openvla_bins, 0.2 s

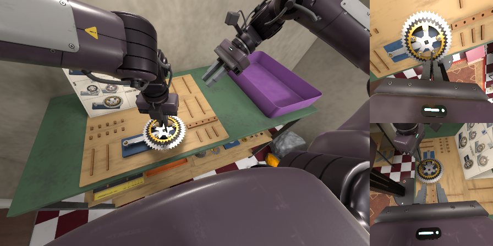R 78 -146 421, -67 59 45, -33 -78 53, 24. L -75 -1 433, 1 57 82, 99 8 -6, 5. Base. Camera 1388, 0 -56 -83

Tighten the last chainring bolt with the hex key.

128 128 128 128 128 128 55 121 123 132 128 80 61 0 128 128 128
